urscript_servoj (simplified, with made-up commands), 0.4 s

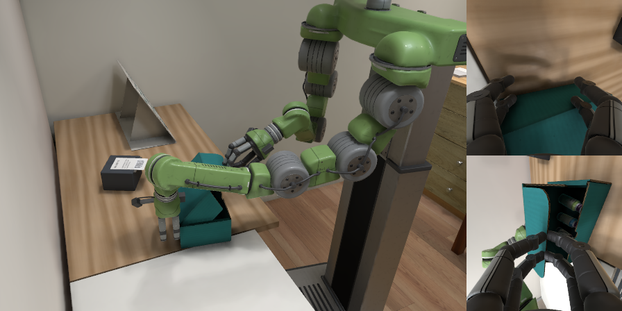R joints -51 -42 48 120 116 92 7, 429 2 180, 86 14 -49, -49 -7 -87, 0, tips 19 -3 144, 18 10 149, -18 4 146, -18 -4 146. L joints -4 26 38 39 160 126 -126, 622 53 53, -1 -41 -91, -2 -91 41, 96, tips 19 56 147, 18 -56 146, -18 -56 147, -18 56 146. Torso joints 674. Base. Camera 670 936 773, -23 -84 -50, -97 25 2
right: servoj([-0.8924, -0.7269, 0.8458, 2.0876, 2.0282, 1.5978, 0.1238])
right: rq_move(255)
right: set_thumb([0.019, -0.003, 0.144])
right: set_index([0.018, 0.010, 0.149])
right: set_middle([-0.018, 0.004, 0.146])
right: set_ring([-0.018, -0.004, 0.146])
left: servoj([-0.0776, 0.4541, 0.6637, 0.6850, 2.7941, 2.1960, -2.1982])
left: rq_move(62)
left: set_thumb([0.019, 0.056, 0.147])
left: set_index([0.018, -0.056, 0.146])
left: set_middle([-0.018, -0.056, 0.147])
left: set_ring([-0.018, 0.056, 0.146])
set_torso([0.674])
set_base([0.000, 0.000, 0.0000])

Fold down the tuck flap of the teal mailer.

right: servoj([-0.9184, -0.6104, 0.8893, 1.9035, 1.8469, 1.7935, 0.1594])
right: set_thumb([0.019, 0.007, 0.138])
right: set_index([0.018, -0.015, 0.132])
right: set_middle([-0.018, -0.018, 0.132])
right: set_ring([-0.018, 0.018, 0.133])
left: servoj([-0.0784, 0.4460, 0.6684, 0.6914, 2.7930, 2.1978, -2.1956])
left: rq_move(61)
left: set_middle([-0.018, -0.056, 0.146])
left: set_ring([-0.018, 0.056, 0.147])
set_base([0.000, 0.000, -0.0002])
